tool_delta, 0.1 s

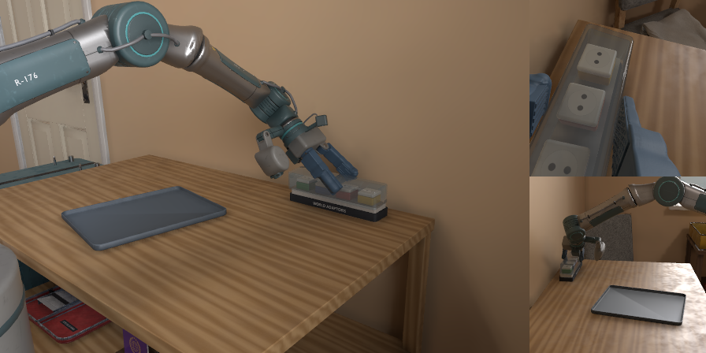R 150 308 962, 57 70 -44, -66 8 -75, 60. Base. Camera 1152, -1 28 96, 100 2 0

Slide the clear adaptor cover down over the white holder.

R498498500501502500497 B500500500
